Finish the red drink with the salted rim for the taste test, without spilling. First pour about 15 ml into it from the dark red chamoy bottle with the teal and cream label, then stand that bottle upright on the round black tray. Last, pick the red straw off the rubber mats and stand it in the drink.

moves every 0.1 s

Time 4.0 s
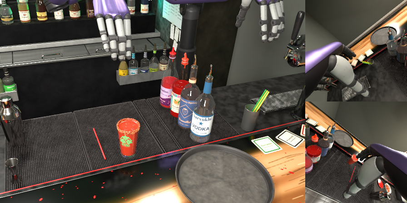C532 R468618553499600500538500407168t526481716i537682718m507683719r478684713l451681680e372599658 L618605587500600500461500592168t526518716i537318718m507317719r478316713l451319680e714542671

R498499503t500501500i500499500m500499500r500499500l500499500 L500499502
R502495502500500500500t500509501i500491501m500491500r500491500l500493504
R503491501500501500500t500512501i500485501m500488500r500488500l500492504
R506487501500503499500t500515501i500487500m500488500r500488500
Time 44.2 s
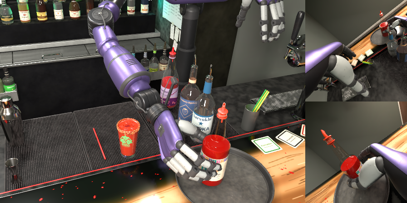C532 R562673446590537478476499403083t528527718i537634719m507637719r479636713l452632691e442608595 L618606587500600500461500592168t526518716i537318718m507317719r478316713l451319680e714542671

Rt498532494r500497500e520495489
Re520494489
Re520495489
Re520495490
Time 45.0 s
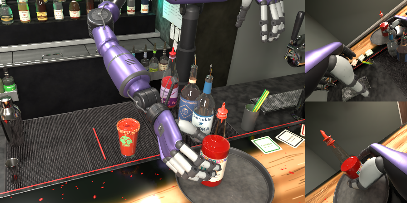C532 R562673446590537478476500403083t525526718i536633719m507637719r478636713l452632691e442608596 L618606587500600500461500592168t526518716i537318718m507317719r478316713l451319680e714542671

hold
hold
R502496510
hold
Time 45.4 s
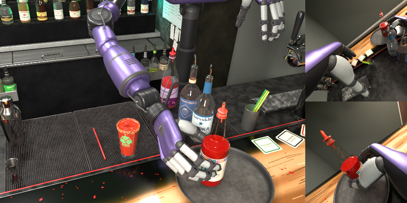C532 R562673446590537478476500403083t524526717i536633719m507637720r478636713l452632691e442608596 L618605587500600500461500592168t526518716i537318718m507317719r478316713l451319680e714542671

hold
hold
R503497510500501500500
R502496510
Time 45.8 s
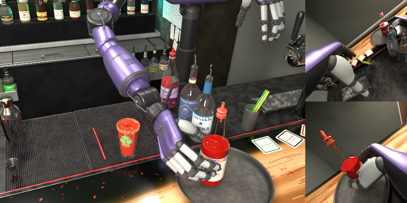C532 R562673446590538478476500403083t524526717i536633719m506637720r478636713l452632691e442609596 L618605587500600500461500592168t526518716i537318718m507317719r478316713l451319680e714542671

hold
hold
R503497511500500499500
R503499510t500529496i500485498m501490498
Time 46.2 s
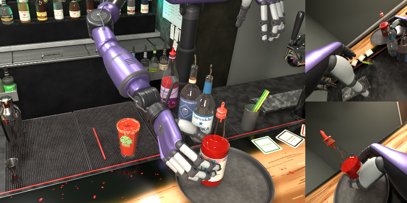C532 R562673446590537478476501403083t524526717i536633719m507637720r478637713l452632691e442608596 L618605587500600500461500592168t526518716i537318718m507317719r478316713l451319680e714542671

R502502510499500500500t500513499i500493499m500495499r500498500
R502506511t500499500i500501500m500501500r500501500
R501508511t500498500i500502500m500502500r500502500l500502500
R502507511500501500500t499497500i500502500m500502500r500503500l500504500
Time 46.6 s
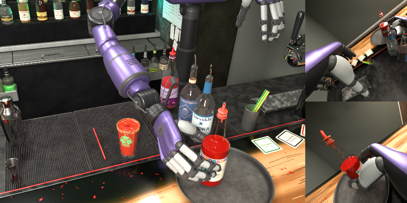C532 R562673446591536478476499403086t525525718i537636720m506639720r478638713l452632691e442607595 L618605587500600500461500592168t526518716i537318718m507317719r478316713l451319680e714542671

Rt499496500i500502500m500503500r500504500l500505500
Rt500492500i500510500m500509500r500508500l500515500
R502502509t501486500i500520500m500517500r500515500l501518500
Rt502487500m500513500r500514500l501515499
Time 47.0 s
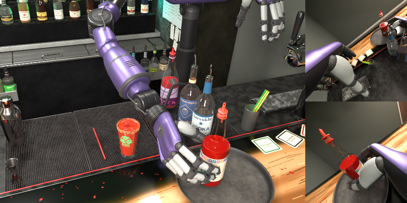C532 R562675446590536477476499403108t524515718i537649720m506650720r478648713l452650691e442609596 L618605587500600500461500592168t526518716i537318718m507317719r478316713l451319680e714542671

Ri500508499
R502500509i500500499m501500500r500503499l500502500
Ri500499500
Rl499503499
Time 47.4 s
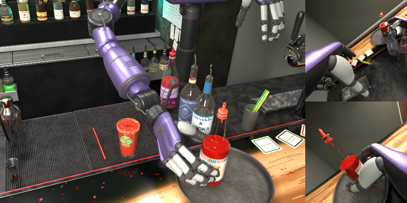C532 R562675446590536477476499403123t526507718i537656719m507656720r478657713l453657691e442609596 L618605587500600500461500592168t526518716i537318718m507317719r478316713l451319680e714542671

Rt500501500l499503499
hold
hold
R502499509
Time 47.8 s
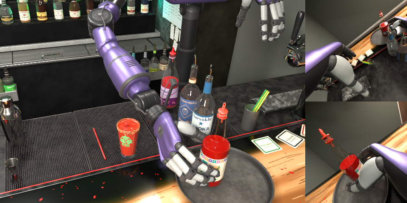C532 R562675446590536477476499403122t526508718i537656719m507656720r478657712l453658690e442609596 L618605587500600500461500592168t526518716i537318718m507317719r478316713l451319680e714542671

R501499509
R501499509
R499497510
R495495511
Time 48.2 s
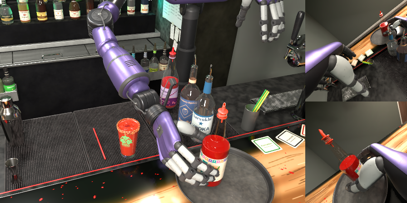C532 R561674447590536477476499403122t526508718i537656719m507656720r478657712l452658690e441609596 L618605587500600500461500592168t526518716i537318718m507317719r478316713l451319680e714542671

R485491513
R476486517
R468481520
R465480522
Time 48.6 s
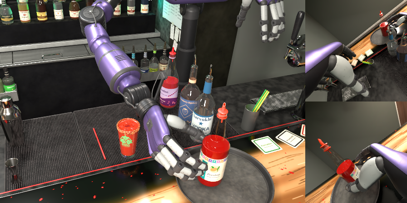C532 R549670449590538477475499403122t526508718i537656719m507656720r478657712l452658690e430607600 L618605587500600500461500592168t526518716i537318718m507317719r478316713l451319680e714542671

R470478519
R480471512
R494470507498500497500
R504479506
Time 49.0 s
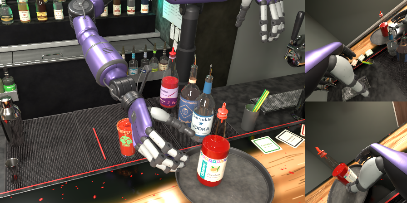C532 R537666452590538476475500403122t526508718i537656719m507656720r478657712l452658690e419601604 L617605587500600500461500592168t526518716i537318718m507317719r478316713l451319680e714542671

hold
R506502509
hold
hold
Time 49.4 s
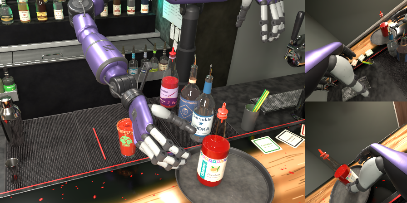C532 R538663452590537477475500403122t526508718i537656719m507656720r478657712l452658690e419599603 L618605587500600500461500592168t526518716i537318718m507317719r478316713l451319680e714542671

Rt500498500i499502500m500496499
Rt501492501i497510501m500470489r500481497l500496501
Rt500483501i493516501m501439462r501444479l505458502
Rt501485500i492514499m502436432r503421438l511418473
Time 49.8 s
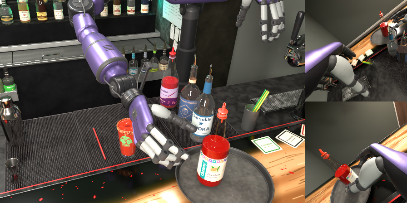C532 R538662452590537477476500403119t526497719i533668721m508617702r478628706l454641695e419598603 L618605587500600500461500592168t526518716i537318718m507317719r478316713l451319680e714542671

Rt500484498i494514497m503459435r504441417l510423429
Rm502485464r503478435l502466421
Rm501496488l500497454
Rm500499490l501502486
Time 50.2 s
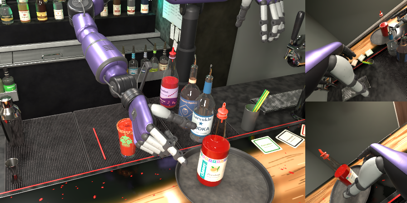C532 R538662452590537477475500403120t526482716i527681718m511576638r483570618l462568612e419598603 L617605587500600500461500592168t526518716i537318718m507317719r478316713l451319680e714542671

Rt500499500r500500497l501500497
Rl501500497
Rr500500499l501500497
Rl501500497
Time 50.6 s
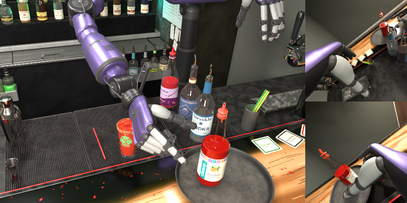C532 R538662452590537477475500403121t526481716i527681718m510576630r483570615l463567607e419598603 L618605587500600500461500592168t526518716i537318718m507317719r478316713l451319680e714542671

Rl500501497
hold
hold
hold
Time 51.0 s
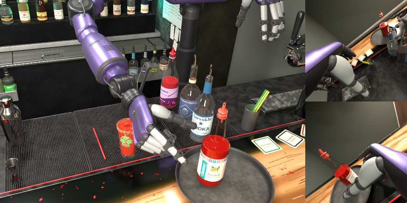C532 R538662452590537477475500403121t526481716i527681718m510576630r483570615l463568605e419598603 L617605587500600500461500592168t526518716i537318718m507317719r478316713l451319680e714542671

hold
hold
hold
hold
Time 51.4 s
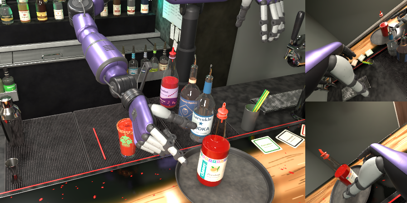C532 R538662452590537477475500403121t526481716i527681718m510576630r483570615l462568605e419598603 L618605587500600500461500592168t526518716i537318718m507317719r478316713l451319680e714542671

hold
hold
hold
hold
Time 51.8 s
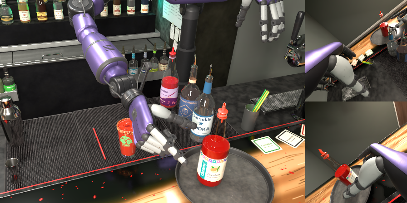C532 R538662452590537477475500403121t526481716i527681718m510576630r483570615l462568605e419598603 L618605587500600500461500592168t526518716i537318718m507317719r478316713l451319680e714542671

hold
hold
hold
hold
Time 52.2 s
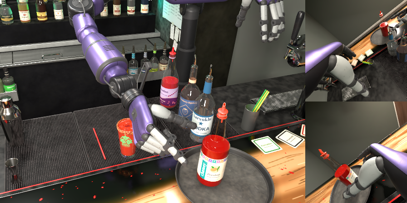C532 R538662452590537477475500403121t526481716i527681718m510576630r483570615l462568605e419598603 L618605587500600500461500592168t526518716i537318718m507317719r478316713l451319680e714542671

hold
hold
hold
hold
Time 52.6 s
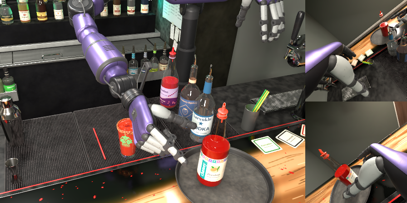C532 R538662452590537477475500403121t526481716i527681718m510576630r483570615l462568605e419598603 L617605587500600500461500592168t526518716i537318718m507317719r478316713l451319680e714542671

hold
R509500510502500501500t500510502i499495502e517510493
R509500510503502503500t500518502i499487502e515524499
R502499507504505504500t500516501i500490501e514533504
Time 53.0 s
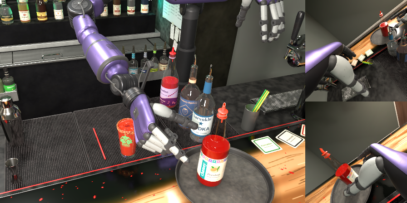C532 R539662453590538478476501403112t526488717i526676719m510576630r483570615l462568605e419603605 L617605587500600500461500592168t526518716i537318718m507317719r478316713l451319680e714542671

R493498506504507505500t500511500i500489500e513530504
R491495508505507506500t500511500i500490500e512517500
R491493511506507507500t500512500i500489500e511507495
R490492513508507508500t500511500i500490500e508495492
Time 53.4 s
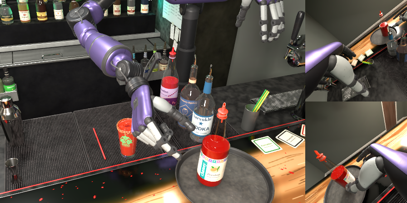C532 R534660454581550470462505408082t527509718i526658720m510576630r483570615l462568605e417612611 L617605587500600500461500592168t526518716i537318718m507317719r478316713l451319680e714542671

R487493516509506509500t500510500i500490500e507490490
R483492518509506510500t500509500i500490500e506488489
R480494520510505510500t500509500i500490500e506486489
R478495520510505510500t500509500i500490500e507486488
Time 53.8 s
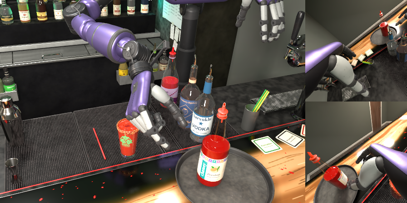C532 R525658460568565466448510415063t527521718i526645720m510576630r483570615l462568605e412607612 L617605587500600500461500592168t526518716i537318718m507317719r478316713l451319680e714542671

R476495520510505510500t500509500i500489500e508487488
R474497522511505510500t500509500i500488497e509489488
R472499524511506510500t500509494i500487488e509489488
R471501525511506510500t500509488i501489484
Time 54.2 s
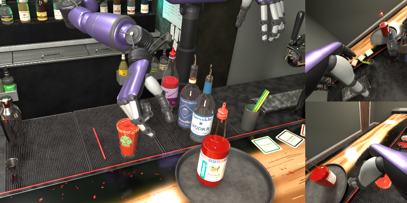C532 R514656467556576467438512422045t527532718i527630717m510576630r483570615l462568605e408600612 L618605587500600500461500592168t526518716i537318718m507317719r478316713l451319680e714542671

R469503526511506510500t500507486i502489483
R468504526512505510500t499501496i502490490
R468507527512505510500t500500499i502490496
R467510527511506510500t502507496i501494500
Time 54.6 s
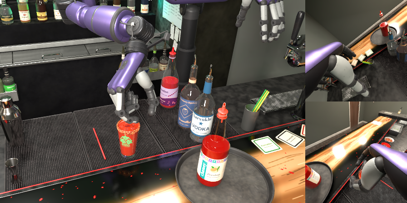C532 R497658479539588472427511433030t526539706i529614698m511575630r483570615l463568605e405596613 L618605587500600500461500592168t526518716i537318718m507317719r478316713l451319680e714542671

R467512527511506509500t503513490i500495500
R468513527510505509500t502511492i500495500e510499491
R468515527510505508500t501507495e510499491
R469517527510505508500t500504499
